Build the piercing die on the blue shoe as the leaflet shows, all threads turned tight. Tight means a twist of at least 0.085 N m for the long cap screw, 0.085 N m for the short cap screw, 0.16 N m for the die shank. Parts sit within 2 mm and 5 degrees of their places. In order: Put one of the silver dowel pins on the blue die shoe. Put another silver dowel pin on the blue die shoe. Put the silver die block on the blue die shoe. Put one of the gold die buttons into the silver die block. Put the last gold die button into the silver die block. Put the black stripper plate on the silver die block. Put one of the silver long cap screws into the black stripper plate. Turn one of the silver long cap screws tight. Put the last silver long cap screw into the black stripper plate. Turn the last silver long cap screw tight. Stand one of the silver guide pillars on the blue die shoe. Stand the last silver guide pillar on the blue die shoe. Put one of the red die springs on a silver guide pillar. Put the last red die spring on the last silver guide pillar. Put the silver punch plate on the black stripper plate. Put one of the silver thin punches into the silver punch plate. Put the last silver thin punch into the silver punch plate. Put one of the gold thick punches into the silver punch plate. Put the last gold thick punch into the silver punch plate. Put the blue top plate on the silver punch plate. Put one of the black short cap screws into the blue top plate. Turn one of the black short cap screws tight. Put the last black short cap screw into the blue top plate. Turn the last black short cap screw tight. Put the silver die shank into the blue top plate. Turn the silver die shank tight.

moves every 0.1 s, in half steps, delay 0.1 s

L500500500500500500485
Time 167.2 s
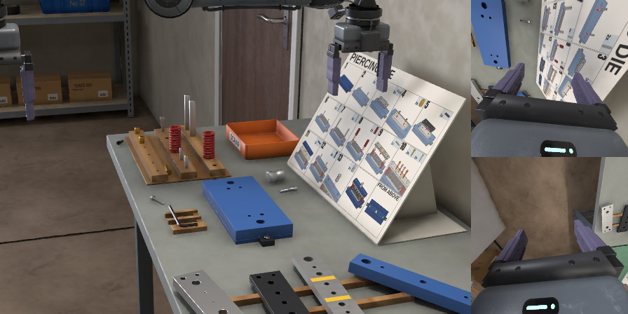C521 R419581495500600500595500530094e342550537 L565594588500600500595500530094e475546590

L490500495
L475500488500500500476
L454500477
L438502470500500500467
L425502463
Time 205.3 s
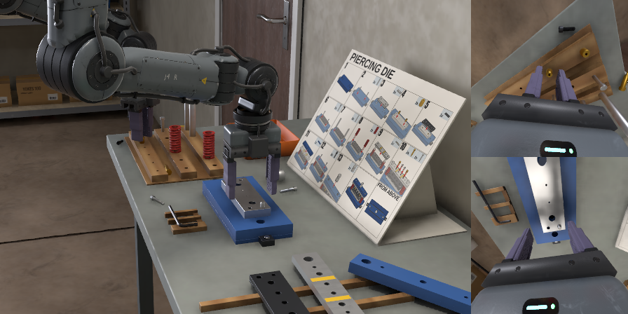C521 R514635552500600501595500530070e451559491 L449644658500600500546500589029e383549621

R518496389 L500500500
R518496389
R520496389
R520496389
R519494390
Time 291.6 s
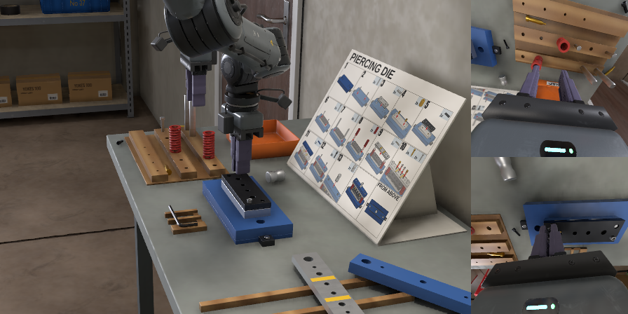C521 R509636587500600499534500406009e494546513 L484616642500600500470500595040e437506684

R500500503501610499500
R500500503500610500500e445524488
R500500503500610500500
R500500503501610499500
R500500503500610497500
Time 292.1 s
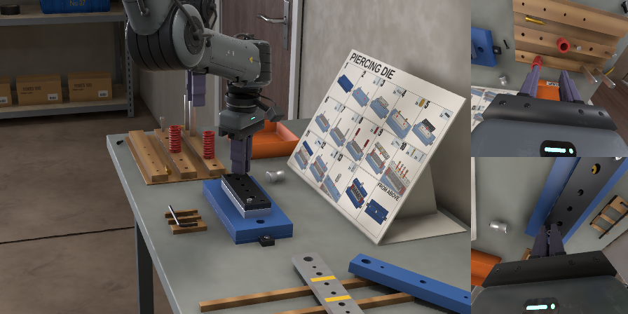C521 R509637587499600500436499423009e480553510 L484616642500600500470500595040e437506684

R500500503499610499500
R500500503500610500500
R500498503501610499500
R500498503501610499500
R500498503500610500500
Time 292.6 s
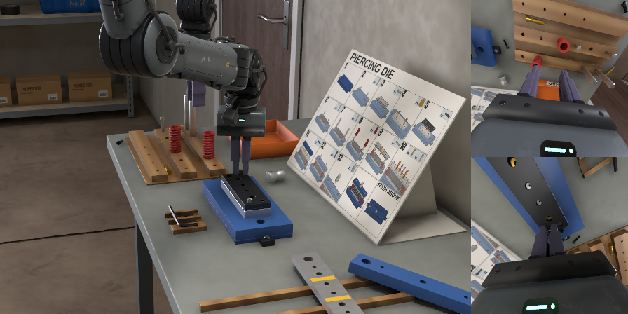C521 R509637587500600499401501517009e470555510 L484616642500600500470500595040e437506684

R500498503500610500500e481498512
R500498503501610499500e493500504
R500500503501610499500e496500501
R500500503500610500500e497500503
R500500503500610500500e499500501
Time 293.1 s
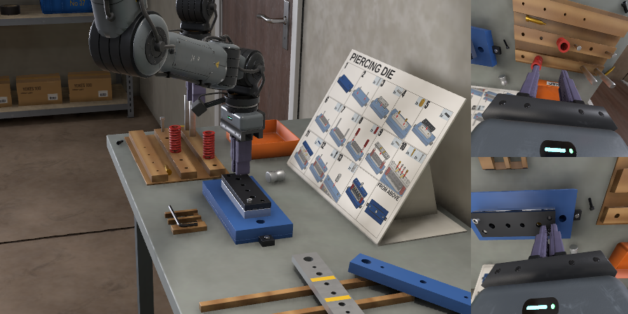C521 R509637587500600499465501594009e466555512 L484616642500600500470500595040e437506684

R500500503501610499500e499500499
R500500503501610499500e499498499
R500500503500608500500e500500500
R500500503500608500500e500500500
R500500503501610499500e500500497
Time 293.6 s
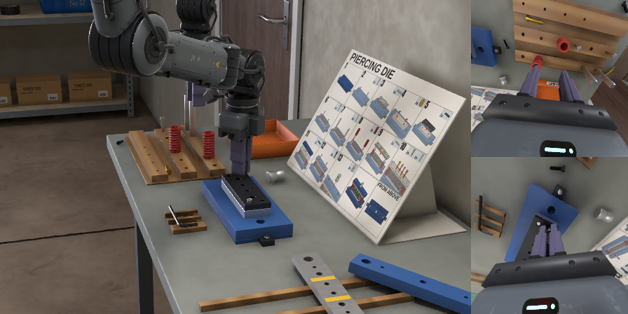C521 R509637587500600499563501577009e466555513 L484616642500600500470500595040e437506684

R500500503501610499500e500500497
R500500503500610500500e499500499
R500500503500610500500e499500499
R500500503500602500510e500500497
R500500503500564500500
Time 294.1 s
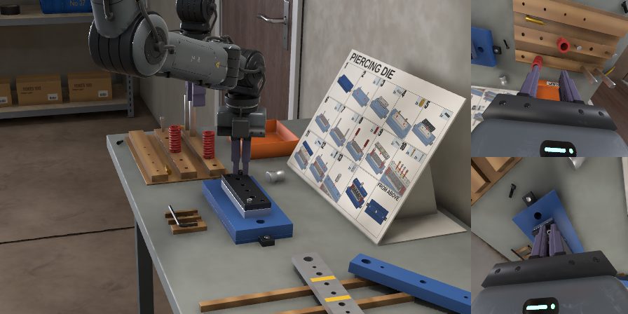C521 R509637587500600500599500485009e466555512 L484616642500600500470500595040e437506684

R500500503501524499500
hold
hold
hold
R500500497500490500500
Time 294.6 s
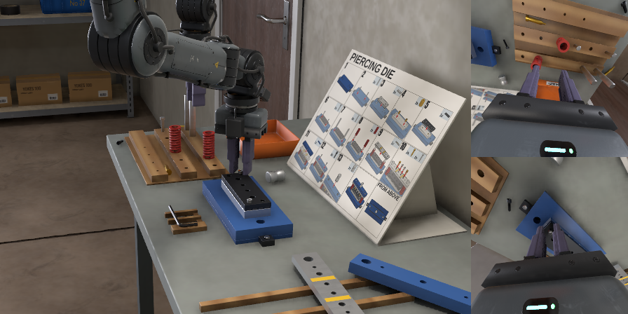C521 R509637588500600501594500466019e466555512 L484616642500600500470500595040e437506684

R500498497500452500500e501500499
R500498500500414500500
R501500501500396500500
R501500499500390500500
R501500499500390500500
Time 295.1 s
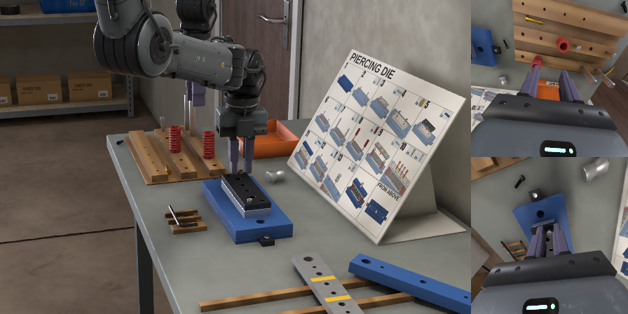C521 R509637588500600500595500531019e468555511 L484616642500600500470500595040e437506684

R500498500500392500500
R500500500499392501500
R500500500499392501500
R500500500501392501500e545488505
R500500500501392501500
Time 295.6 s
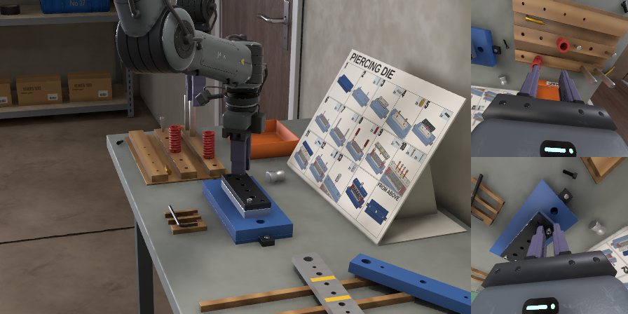C521 R509637588500600500521500598019e477554510 L484616642500600500470500595040e437506684

R501500499499392501500
R499500501499392501500
R500500500500394500500
R501500499500394500500e552472515
R500500500499392501500
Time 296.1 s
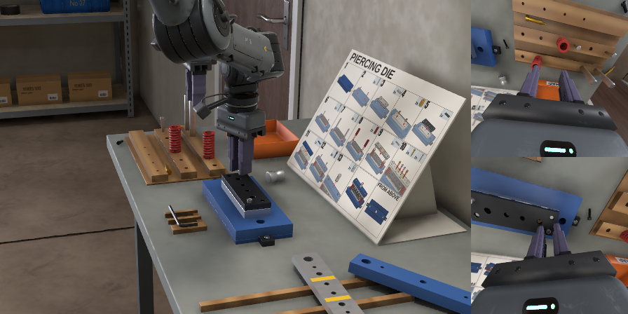C521 R509637588501600500427501568019e489549512 L484616642500600500470500595040e437506684

R501498501499392501500
R500500500501392501500
R500500500501392501500
R500500500500392500500
R500498503500392500500
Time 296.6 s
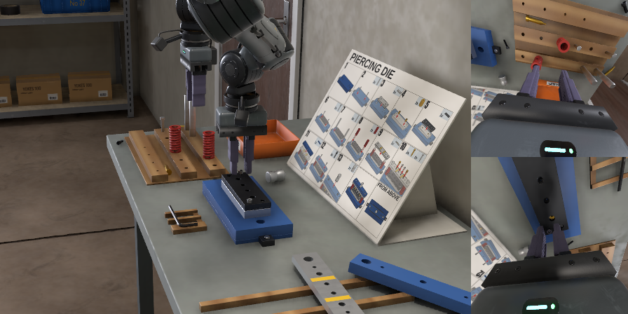C521 R509637587500600500404500472019e501541516 L484616642500600500470500595040e437506684

R500500500499392501500
R500500500500392500500
R500498503500390500500
R500498500500390500500
R500500500500392500500
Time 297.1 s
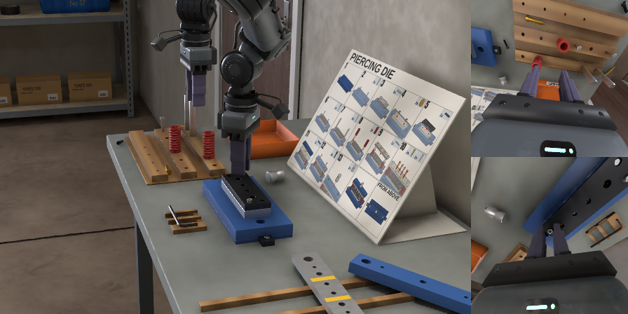C521 R509637588500600500486500401019e510531522 L484616642500600500470500595040e437506684

R500500500500392500500
R499500501500392500500
R499498501500392500500
R500500500500392500500e516464526
R500500500500390500500
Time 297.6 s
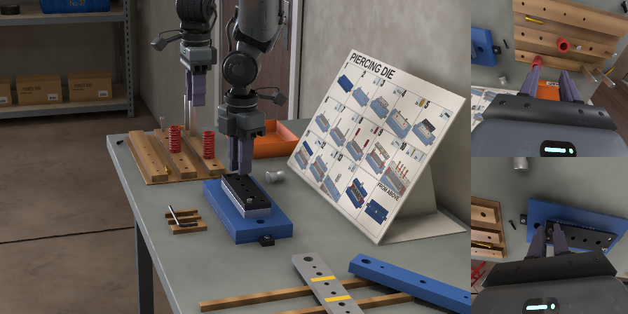C521 R509637588500600500571500430019e513525527 L484616642500600500470500595040e437506684

R500500500500392500500e508474520
R500500500500392500500e502488509
R501500499500390500500e500498503
R500500500500398500482e500500500
R500500500500438500500
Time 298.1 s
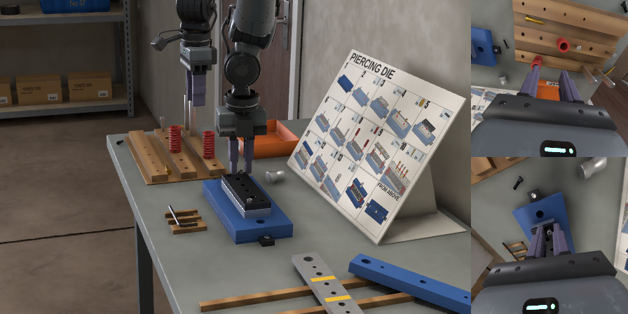C521 R509637588500600500597500525019e515519531 L484616642500600500470500595040e437506684

R499500501500478500500
hold
hold
hold
hold
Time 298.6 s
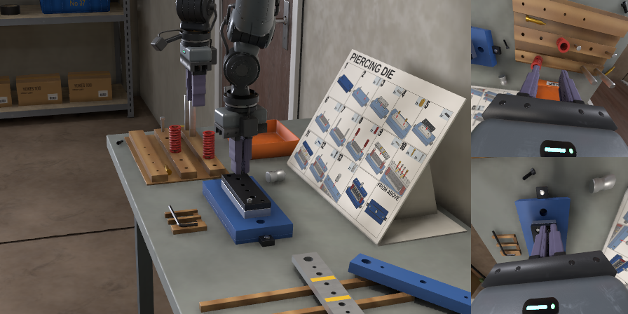C521 R509637588500600500591500543008e515519532 L484616642500600500470500595040e437506684

hold
R500502500501546501500
R500502500501592501500
R500502500500610500500
R500502500500610500500
R499502499501610501500
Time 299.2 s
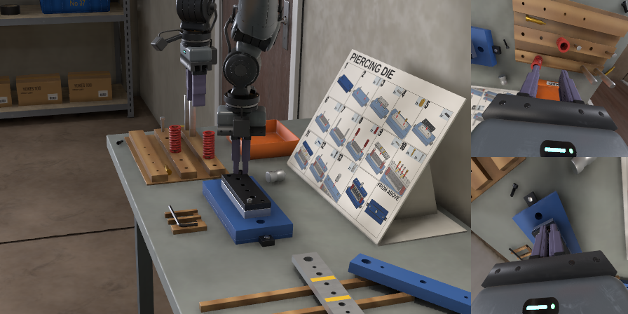C521 R509637588500600500598500479008e513525526 L484616642500600500470500595040e437506684

R497502500501610501500
R497502500500610500500
R497502500499610501500
R496502501501610501500
R496502501501610501500
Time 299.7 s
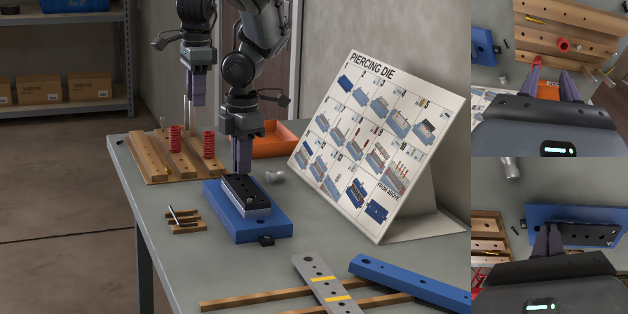C521 R509637587501600500541500409008e510532522 L484616642500600500470500595040e437506684

R494502503501612501500
R496502504501610501500
R496502504501610501500
R496502504501610501500
R497502506501610501500
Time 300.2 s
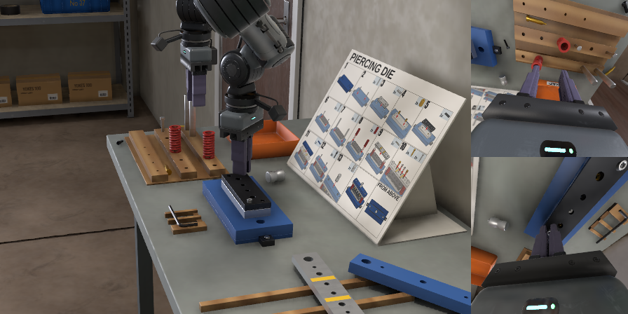C521 R509637587501600499443500418008e502540517 L484616642500600500470501595040e437506684

R497502506503610500500
R498502507503610500500
R498502507503612500500
R500502508503612500500
R501502507503610500500
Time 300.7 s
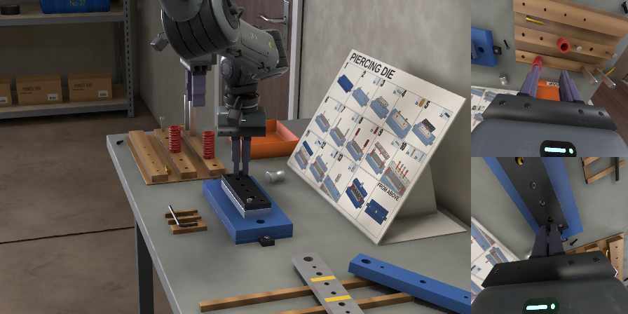C521 R509637587500600499400500508008e491548512 L484616642500600500470501595040e437506684

R501502507503610500500
R501502507501612499500
R503502506501612499500
R503502506503610500500
R504502504503610500500
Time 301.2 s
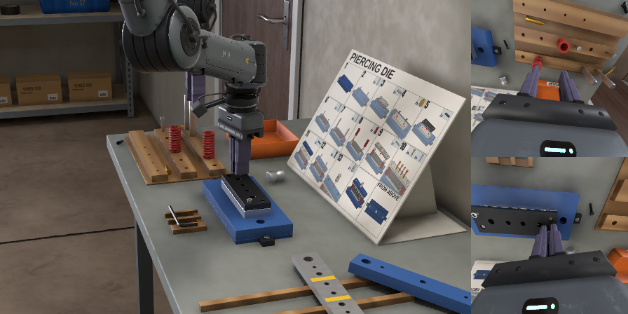C521 R508637587500600499456501590008e478554510 L483616642500600500470500595040e437506684

R504502504501610499500
R506502503500612500500
R504502502501612499500
R504502502501610499500e477500510
R503502500500610500500e490498507
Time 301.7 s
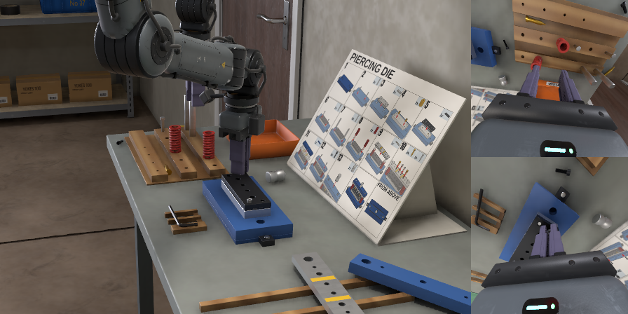C521 R508637588500600500555501583008e468555511 L483616642500600500470500595040e437506684

R503502500500612500500e497500503
R501502499500610500500e496500501
R501502499500610500500e497500500
R500502497500602500510e500500500
R500502497500564500500
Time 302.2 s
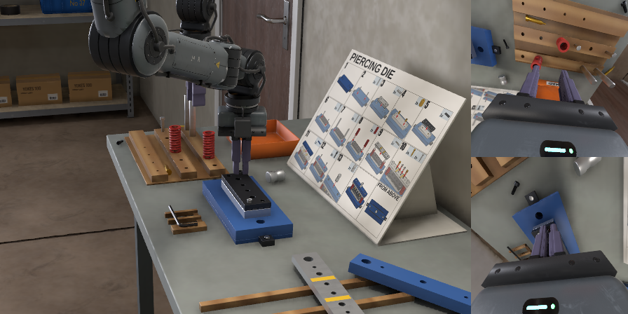C521 R509637588500600500600501494008e466555513 L484616642500600500470500595040e437506684

hold
hold
hold
hold
R500500503500492500500
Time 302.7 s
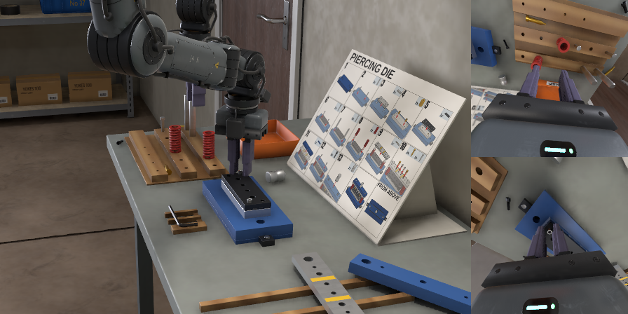C521 R509637587500600500594501467018e466555513 L484616642500600500470500595040e437506684

R501500501500454500500e503500500
R500498500500414500500
R500498500500394500500
R501500499500390500500
R501500499500392500500
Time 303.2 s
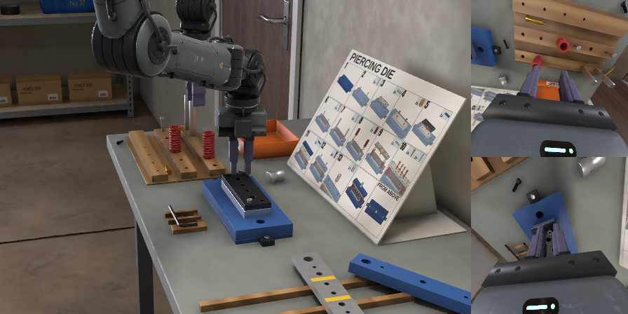C521 R509637588500600500598500521018e468555511 L484616642500600500470500595040e437506684

R499500501501392501500
R500500500501392501500
R500500500500392500500
R501498501500392500500e545486505
R500500500500392500500
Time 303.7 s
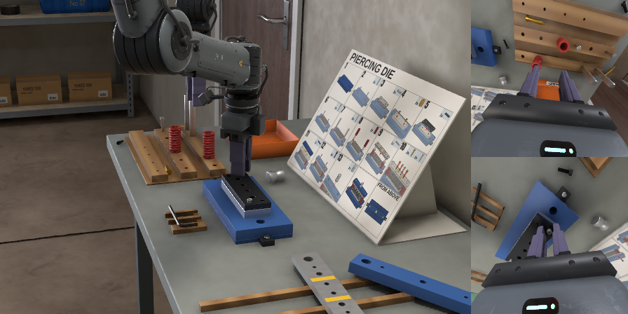C521 R509637588500600500532500595018e477554510 L484616642500600500470500595040e437506684

R501500499500392500500
R500500500500392503500
R501500501500392503500
R501500501500392500500e552472518
R500500500500392500500
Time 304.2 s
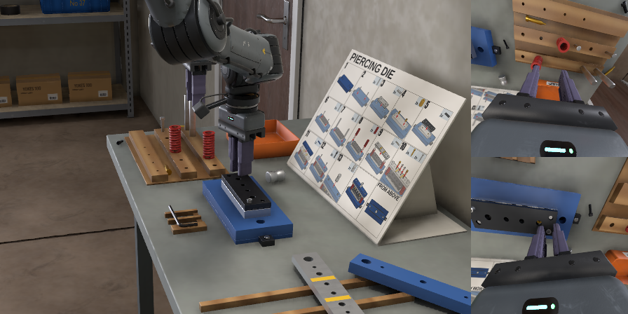C521 R509637588500600500434500575018e489549512 L484616642500600500470500595040e437506684

R500498500499392501500
R500500500499392501500
R500500500500392500500
R500500500500392500500
R500500500500392500500
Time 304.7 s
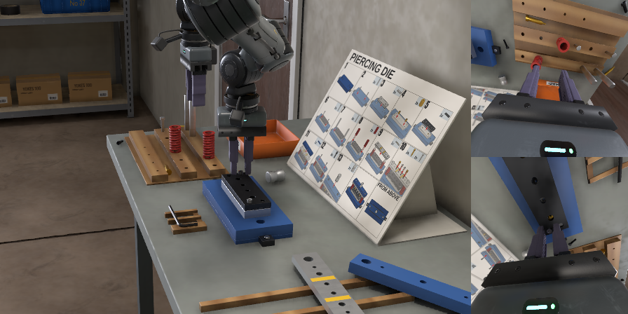C521 R509637588500600500402500481018e501541516 L484616642500600500470500595040e437506684

R499498501500392500500
R499498501500392500500
R500500500500392500500
R500500500500392500500
R499498501500392500500
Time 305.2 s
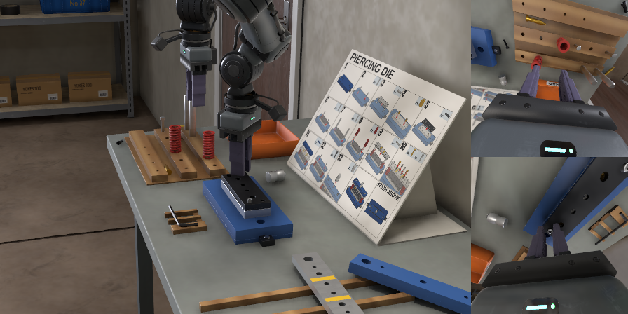C521 R509637587501600500466500406018e509533521 L484616642500600500470500595040e437506684

R501500501500392500500
R501500501500392500500
R500500500500390500500e516464529
R500500500500390500500
R500500500500392500500
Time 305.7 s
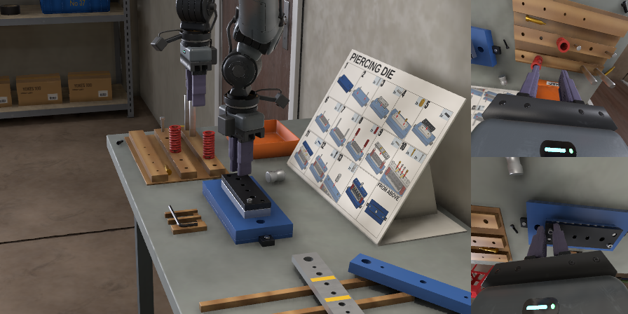C521 R509637588500600501564500423018e513525527 L484616642500600500470500595040e437506684

R499500499500392500500e507476523
R500500500500392500500e502490511
R500500500500392500500e500502500
R500500500500398500482e499506496
R500500500500436500500
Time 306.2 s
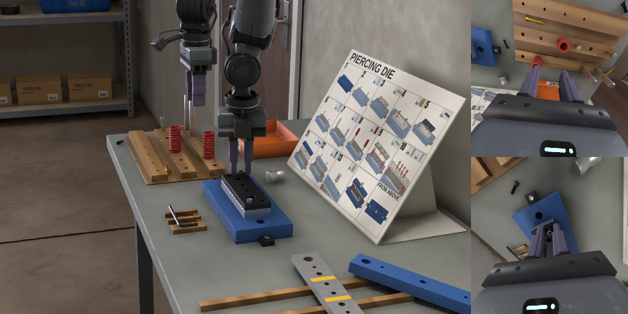C521 R509637588500600500597500525018e515520531 L484616642500600500470500595040e437506684

hold
hold
R501500501500500500500
hold
hold
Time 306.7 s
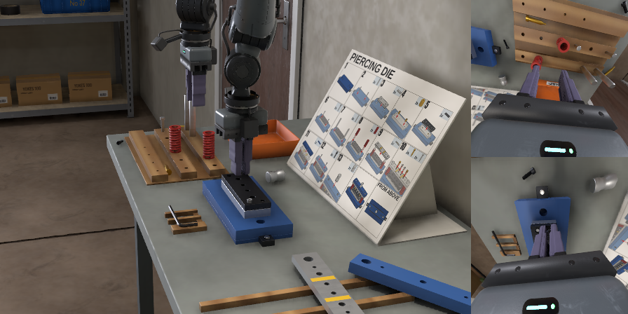C521 R509637587500600500590500543009e515520531 L484616642500600500470500595040e437506684

hold
R501500501500546500500
R501500501500594500500
R501500501500610500500
R499500501500608500500
R499500501500608500500
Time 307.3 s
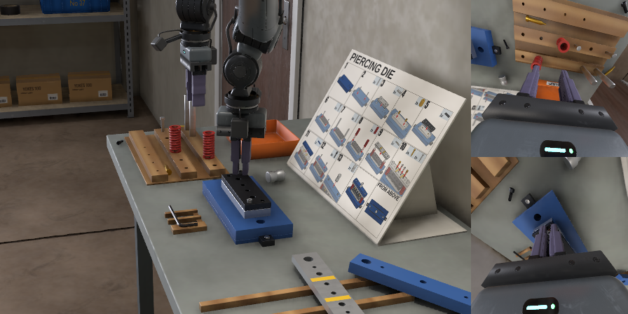C521 R509637587500600500598500478009e513524528 L484616642500600500470500595040e437506684

R499500501500608500500
R499500501500610500500
R499500501500610500500
R497500503500608500500
R497500503501608501500
